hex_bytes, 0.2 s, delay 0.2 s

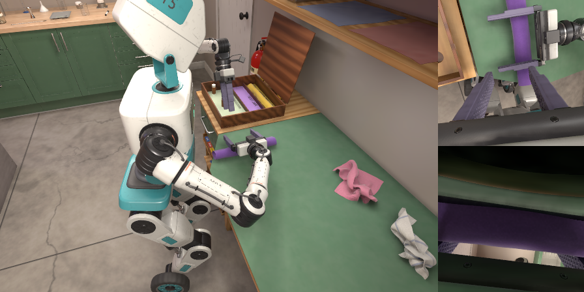R 86 784 980, -32 27 91, -94 0 -33, 126. L 37 641 997, 13 91 -39, 29 -42 -86, 63. Base. Camera 812, -1 66 75, 100 1 0

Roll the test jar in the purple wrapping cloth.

800800800800800800045800800800800800800810800800800
